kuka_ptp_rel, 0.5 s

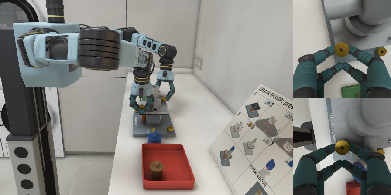R joints 100 44 -108 120 93 -62 79, 396 -71 109, 2 25 -97, 100 -8 0, 19, tips 18 -17 130, 19 18 131, -19 5 126, -19 -5 126. L joints 91 33 -99 88 102 -71 42, 505 74 109, -4 -25 -97, -98 19 -1, 19, tips 19 17 130, 19 -19 131, -19 -4 126, -19 6 127. Torso joints 803. Base. Camera 378 -920 463, 4 94 -34, 100 -3 4

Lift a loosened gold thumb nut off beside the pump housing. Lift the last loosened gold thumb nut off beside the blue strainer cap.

R: PTP_REL {A1 0.11, A2 0.00, A3 0.27, A4 -0.23, A5 0.75, A6 -0.37, A7 -1.75}
R: GRIP(3.7)
L: PTP_REL {A1 1.14, A2 0.52, A3 -1.08, A4 1.07, A5 0.52, A6 1.09, A7 3.18}
L: GRIP(4.0)
L: SET_thumb({thumb_x 0.5, thumb_y 3.2, thumb_z 1.2})
L: SET_index({index_x 0.0, index_y -4.0, index_z 4.0})
L: SET_middle({middle_x 0.0, middle_y -3.0, middle_z 2.2})
L: SET_ring({ring_x 0.0, ring_y 4.2, ring_z 3.3})
SET_torso({t1 -1.4})
